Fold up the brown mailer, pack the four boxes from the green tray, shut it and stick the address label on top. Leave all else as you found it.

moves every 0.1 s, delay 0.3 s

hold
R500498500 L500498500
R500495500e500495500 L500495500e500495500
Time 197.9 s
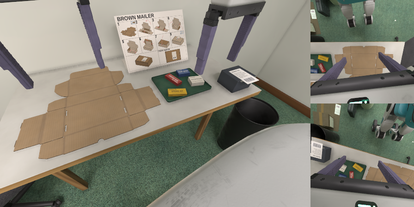C546 R542549333500600500415500448128e605499296 L451539306500600500415500448128e418484240 E468546

R500493500e500492500 L500493500e500492500
R500495500 L500496500
R500499500
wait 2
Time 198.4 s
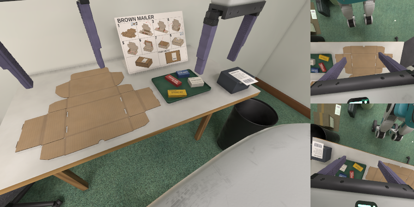C546 R542549333500600500415500448128e605499296 L451539306500600500415500448128e418485240 E468546

hold
B500500502
B500500510
B500500521
R499500500 B500500532
B500500543
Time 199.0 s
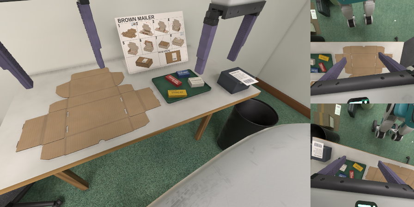C546 R542549333500600500415500448128e606499295 L451539306500600500415500448128e418484240 E468546

R499500500 L499500499 B500500553
B500500561
R499500500 B500500567
B500500572
B500500575
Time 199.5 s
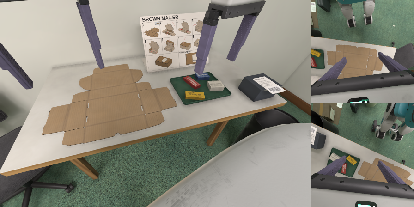C546 R542549333500600500415500448128e607499293 L451539306500600500415500448128e419484242 E468546

R499500500 L499500500 B500500577
B500500576
B500500574
B500500570
B500500564
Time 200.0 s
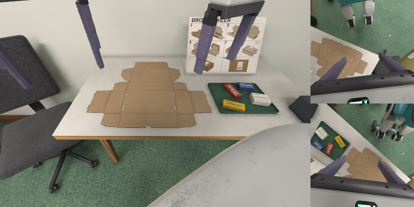C546 R542549333500600500415500448128e607498293 L451539306500600500415500448128e419484242 E468546

R501500500 B500500556
L501500500 B500500547
R501500500 B500500537
B500500527
R501500500 B500500516
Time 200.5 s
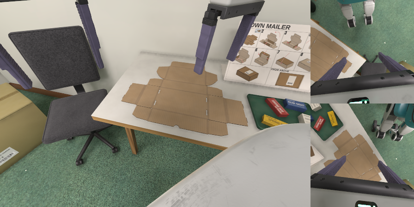C546 R542549333500600500415500448128e606498294 L451539306500600500415500448128e419484241 E468546

L501499501 B503500505
R501500500 B512500499
L501501501 B524500499
B528500500
B520500500
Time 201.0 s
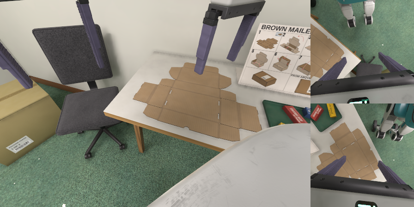C546 R542549333500600500415500448128e605499296 L451538306500600500415500448128e418484239 E468546

B507500498
B499500491
B498500481
R501500500 B499500470
B500500460
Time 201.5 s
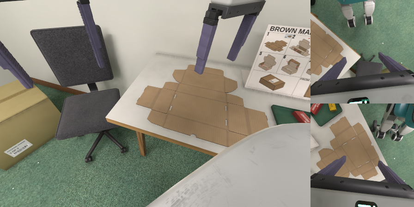C546 R542549333500600500415500448128e605499296 L451539306500600500415500448128e418484240 E468546

L501499500 B500500451
B500500444
B500500437
R501500500 B501500432
L501500500 B501500427
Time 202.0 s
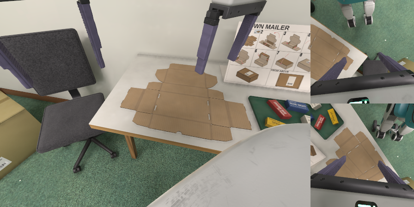C546 R543549333500600500415500448128e604499298 L452539306500600500415500448128e418484238 E468546

B500500423
B500500421
B500500421
B500500422
B500500425
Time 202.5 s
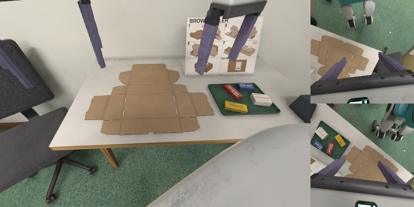C546 R543549333500600500415500448128e603499298 L452539306500600500415500448128e418484237 E468546

L500500500 B500500428
B500500433
B500500439
B500500446
L499500500 B500500454
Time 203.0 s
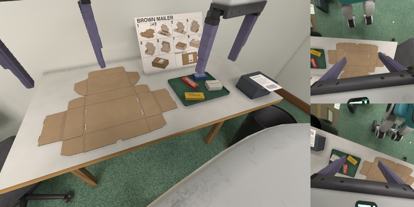C546 R543549333500600500415500448128e604499298 L452539306500600500415500448128e418484238 E468546

R499500500 B500500463
B500500472
L499500499 B500500482
R499500500 L499500499
hold
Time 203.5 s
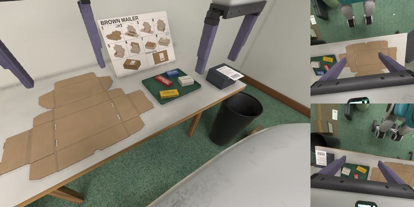C546 R543549333500600500415500448128e605499297 L452539306500600500415500448128e418484239 E468546

hold
hold
hold
E507503
E527510
E550519
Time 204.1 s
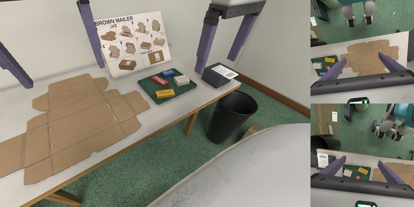C546 R542549333500600500415500448128e605499296 L451539306500600500415500448128e418484240 E468546

E562524
E552520
hold
hold
hold
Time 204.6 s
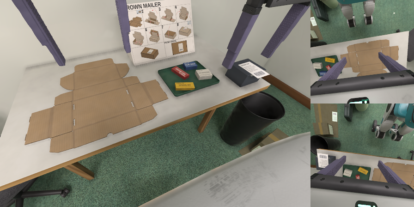C551 R563547323500600500406500466128e617497274 L468537315500600500406500466128e423483256 E480550

hold
hold
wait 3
R502501501500502501500
R505502502500504502500
R509503504501506503500
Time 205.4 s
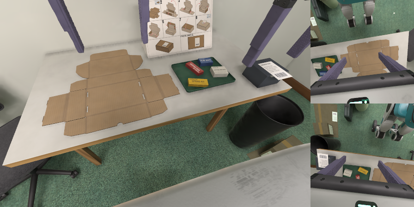C552 R570546318500600500404500473128e620496265 L475536317500600500404500473128e425482262 E484552

R512504505501508504500e508511494
R514506506500510506500e509513492
R516509508500512507500e511519493
R517513509500513507500e512524494
R515517509499513508500e511528497
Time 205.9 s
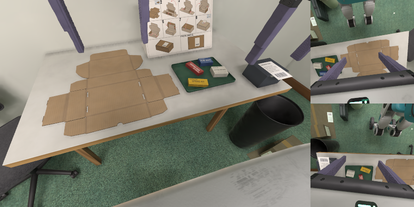C552 R574548320494600501402495483128e623500264 L475536317500600500404500473128e425482262 E484552

R513520510498514509500e510531498
R510524511497514510500e508534501
R504528513496513510500e506538504
R497531514495512510500e503539509
R490533516495510510500e498540512
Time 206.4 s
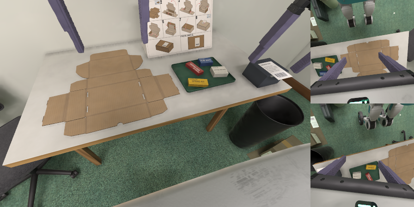C552 R582557325478598502403478509128e629515261 L475536317500600500404500473128e425482262 E484552

R481534518495507509500e494539520
R472535521495504508500e488535526
R463531525496501507500e482532532
R456530526497498506500e477529535
R449526527499495504500e473522536
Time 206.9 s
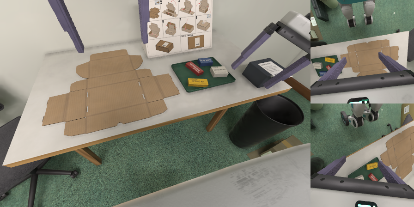C552 R577574334460592499412462529128e629536267 L475536317500600500404500473128e425482262 E484552

R444522527502492501500e468514539
R441517527504490499500e465506539
R441512526506489497500e462500538
R443507524508489495500e460494536
R447503522509488493500e460487532
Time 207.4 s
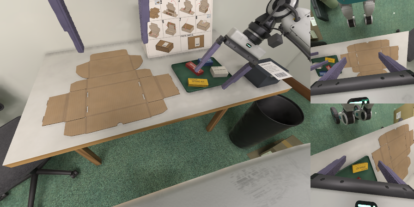C552 R550589348454588492413457522128e615550287 L475536317500600500404500473128e425482262 E484552

R452498522511489492500e461480529
R457495521512490491500e462479524
R463492520512490490500e464476519
R469489519512491489500e467475514
R474487518513492490500e471475511
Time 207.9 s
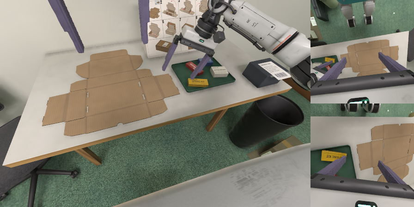C552 R520591361467594497406467496128e593545307 L475536317500600500404500473128e425482262 E484552

R479486517512494491500e473477508
R484486516511495492500e478479505
R487486513509496493500e481483503
R491488511508497494500e486486501
R494491508506498496500e491488500
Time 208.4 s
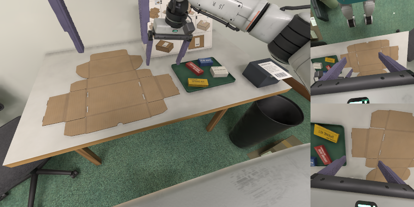C552 R505585371485598514403489477128e574532315 L475536317500600500404500473128e425482262 E484552

R497494505504498498500
hold
R499500500
hold
R500500500
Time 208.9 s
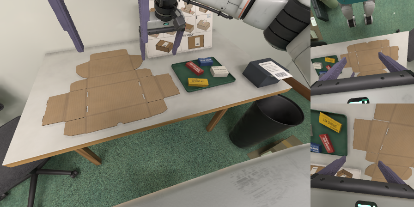C552 R502579376492597525404500471128e567524315 L475536317500600500404500473128e425482262 E484552

R500501500500500500460 L499500500500500500460
R499514504500500499460 L487509505501500500460
R497533510499500499460 L469522512503500501460
R496544512 L458530517504500501500
R497543511 L457530517504500501460e470510496
R498537508501501500460 L458529516504499501460e473510496
R498532506501501501460 L458529516504499501460e474513496
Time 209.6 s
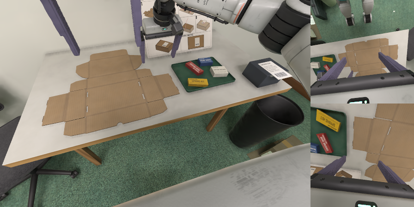C552 R501588378493597524404500471122e564530316 L466542320499600503404500473109e416485262 E484552

R498525503501500500460 L457531516503500501460e476515497
R500517501500500500460 L457530516504500502461
R500508500500500500460 L458529516504500502500
R502504500500500500460 L458529516504500501500
R502504500500500500460 L457530517504500501500
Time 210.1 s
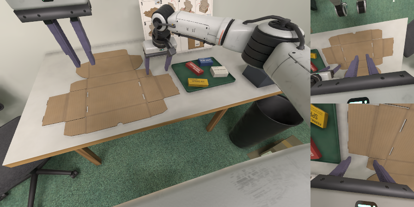C552 R500606382493597525404500472076e561537316 L443559329497600509404500472009e402493259 E484552

R503504501500500499474 L457530517504500502500e484516496
L458530517504499502500e488515498
R503503500 L458530517504499502500
L458530517504500501500
L458530517504500501500
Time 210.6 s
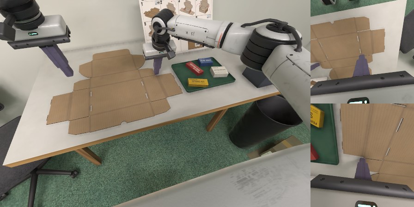C552 R499607382492597525404500472000e561538316 L419576338495598517404500472000e393503258 E484552

L463531516504500501500
L471532514503500501500e497518504
L481534511502500501500
L492535508
L498530505501500501500
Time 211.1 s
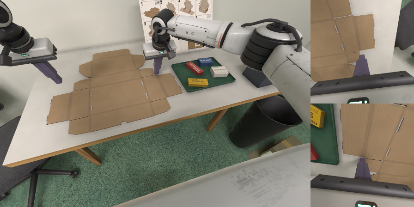C552 R499607382492597525404500471000e562538316 L399591347494597523404500472000e388512259 E484552

L500520502
L500510500
hold
hold
R507497503 L507496502
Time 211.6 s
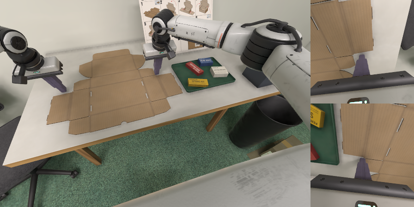C552 R499607382492597525404500471000e562538316 L394607350493597525404500472000e389521262 E484552

R513493505 L512492504500499500500
R510498504 L509496503
R503506500 L503505500
R500507500 L500508500
hold
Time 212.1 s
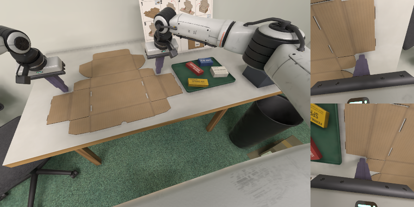C552 R503606383493597525404500472000e563537316 L397606351492596525404500471000e390521263 E484552

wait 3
R500502500
R500504500
hold
hold
R500502490 L502500491e495493494
R500500480 L505500482e490489488
R500500471 L507500474e486489483
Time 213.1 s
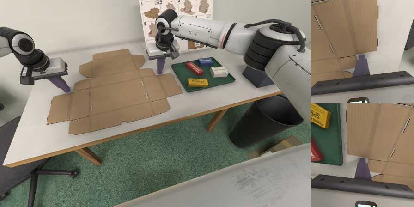C552 R503608383493597525404500472000e564538316 L397608351492596525404500471000e390522263 E484552

R501500469 L507500471e483494480
R503500469 L506500471e482499479
R504500472 L505500473
R504500477 L504500478
R503500482 L502501482
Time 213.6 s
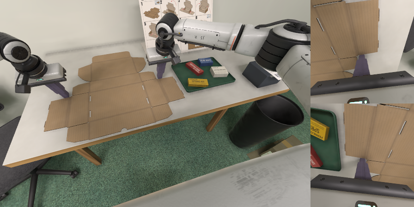C552 R503607370493597525404500472000e573537315 L400607339492596525404500471000e382517254 E484552

R502500490 L501500490
hold
hold
hold
R497481500499500502540 L500492512504506501540
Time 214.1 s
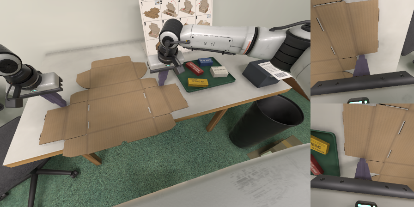C552 R505607361493597525404500472000e578537314 L401607330492596525404500471000e378517249 E484552

R495464499498501505540 L500482525510512503540
R491465492495503510540 L500476532514516505540
R488477483492505516540 L501476536515519507540e500496498
R485485479490506521523 L503476540517521509539e501497500
R484488476489507522500 L506474542519523510500
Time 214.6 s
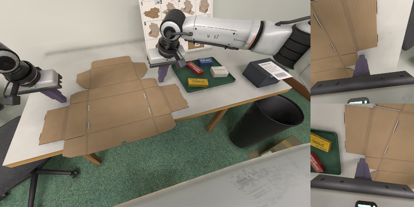C552 R504600361490597524404496472000e579534313 L402604335493594532402500480000e378516248 E484552

R483488475489507523500 L508471542520525511500
R483488475489506523500 L510468541522526513500
R484489475489506523500 L514464539524527516500e499501499
R483488475489507523500 L517461536525528518500
R483488475489507523500 L520457530525529520500
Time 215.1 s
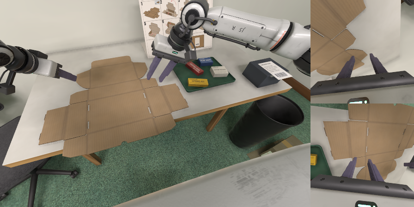C552 R496590349457590510410458487044e592538308 L404589357498578563403483518060e378516248 E484552

R483488475489506523500 L522455524526529522500
R484488475489506523500 L524454518528528523500
R484489475489506522500 L525456512529528525500
R485490475489506522500 L525459503529527526500
R487491474490506521500 L525462496529526527500
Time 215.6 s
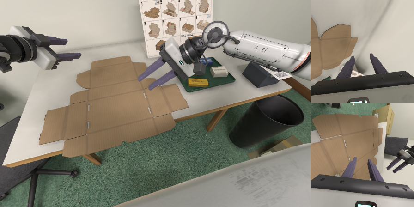C552 R487583336423564502436423510044e604546299 L414567375519544588437437545060e378516248 E484552

R491494472491506518500 L522468489530525528500
R496497471493505516500 L519475484530524528500
R502502469494504513500 L515482479530523528500e497510497
R508508466496502510500 L512489475529522528500e498507498
R515514463498501506500 L506496473528520527500e498505497
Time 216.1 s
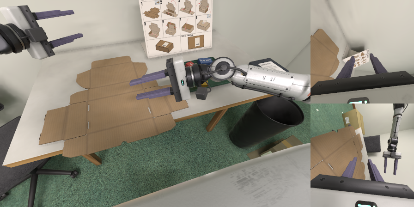C552 R479578321405530503472409532044e612555289 L427546376550513585499401516060e376522246 E484552

R520518462 L501504472526518526500
R520518464e517497468 L497508474522516523500
R519518467e515495470 L493511476519514520500
R518520470 L490513477517514518500
R516525473 L485518475516514518500
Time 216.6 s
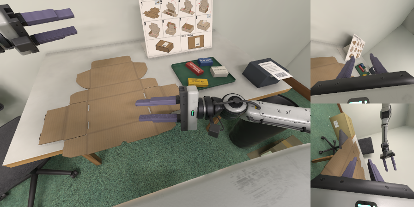C552 R485583302401515506488409539044e621562271 L432542362576506564543421457060e374526245 E484552

R513530478 L481522473516514519500
R508540488 L477524472516513519500
R503546497 L474525472514513518500
R500531500 L471526472512512516500
L471525472510512514500
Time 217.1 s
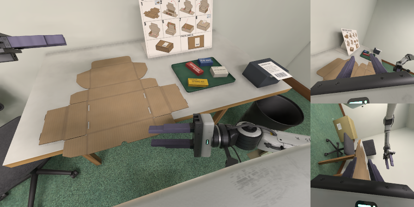C552 R495598287401515506488408539044e626568249 L424552347587520545549464421060e372529242 E484552

L472523473508511512500
L474521475506509511500e498499497
L477519477504508509500e499497497
L482515481503507507500
L490509489502504504500
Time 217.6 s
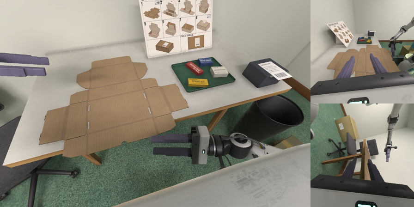C552 R495608287401515506488409539044e622575245 L410564333588535532537491408060e371531240 E484552

hold
hold
hold
hold
R496499510e495508503
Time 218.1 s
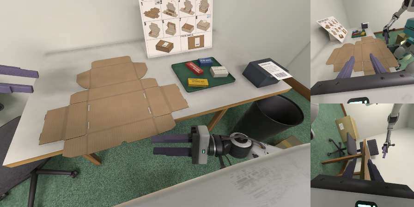C552 R495608287401515506488409539044e623575245 L402571325587542526529500404060e371530238 E484552

R492499520e490515507
R491499524e487516510
R492499522500501500460e488514509
R495500514500501500460e492509505
R498500505500500500460
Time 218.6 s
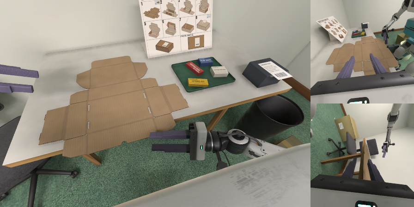C552 R494608291401515506488409539044e620578246 L402570325587542526529500404060e371530238 E484552

hold
R500500499500500500466
hold
R501504499
R501500500
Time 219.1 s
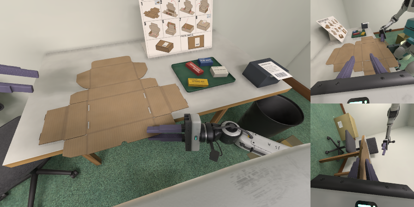C552 R491607297401515506488409539013e617582249 L402570325587542526529500404060e371530238 E484552

R500494501495500497500
R499489504488500495500
R499485506482500494500
R499486507479500493500
R499490507479500493500
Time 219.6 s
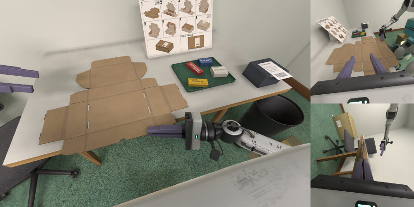C552 R491604298401514507490408537004e617581250 L402570325587542526529500404060e371530238 E484552

R499493507479500494500
R499494507480500494500
R498494507480500494500
R498495507480500494500
R497495508480500494500
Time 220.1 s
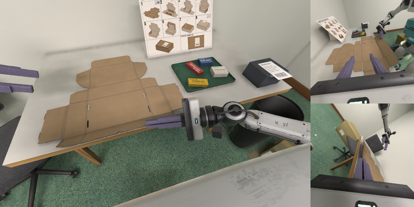C552 R490597301403526500481427566003e621569266 L402570325587542526529500404060e371530238 E484552

R497495508480500494500 L500500500498500499500
R497496509480500494500 L501502500490497496500
R497497509480501495500 L502505500481493492500
R497498510481501495500 L503505500476492490500
R497498510481500495500 L503505501476492490500
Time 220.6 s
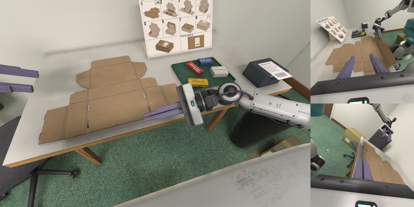C552 R489594306407534488474457586003e617566276 L402570325587542526529499404060e371530239 E484552

R497498510481500495500 L504505501476492490500
R497498508482501495500 L503505500476492490500
R499493502488501498500 L503505500476492490500
R503486495495500501500 L503504500476492490500
R506478490499500504500 L503504500476492490500
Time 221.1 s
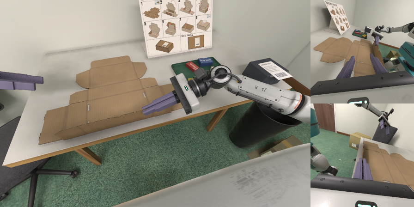C552 R487592311411537475471493595003e610567285 L403573325590537522538455419060e373533243 E484552

R508473489499500505500 L503504501476492490500e504502504
R510470488499500505500 L503505500476492490500
R511468488499500505500 L503505500476492490500
R511467489499500505500 L503506500476492490500
R512468490499499505500 L503505501476491491500
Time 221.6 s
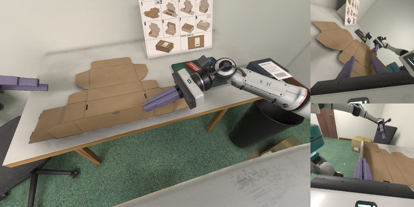C552 R490582308410532472471502596003e613563283 L405576325594528521534415459060e375537247 E484552

R513471492499499505500 L503505500476491491500
R512474493499500505500 L502504500477492490500
R510478496499500504500 L503505501477492490500
R508483497499500503500 L503505501478492491500
R504491498 L501502500486495494500
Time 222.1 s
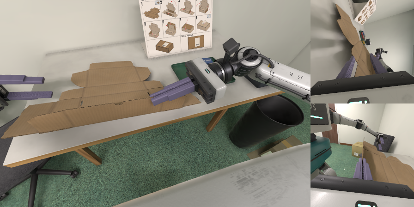C552 R496567303407525472471500596002e619557279 L407578325595522524522402502060e375539245 E484552

hold
L500500500
hold
L503501501500501500500
L516503505500503499500e506499508
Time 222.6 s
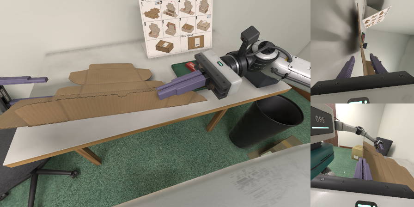C552 R499559301406521472471500596002e623553276 L408580325594517529507406533060e373540243 E484552

R500500500499500501500e500499501 L531505508500505499500e509501514
Re501497500 L538506510499506498500e511503516
L538507510499505498500e512505518
L537507510500505498500
L535505510500505498500
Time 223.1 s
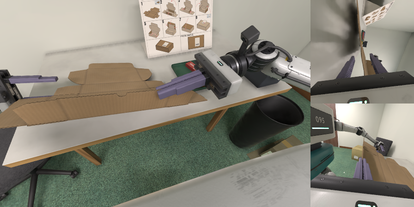C552 R499559301406520472471500596002e623553276 L417581328596516523508406533060e375540247 E484552

L529506508500505499500
L523505506500504499460
L513502504500502499460
L504500502500501499460
L500500500500500500460
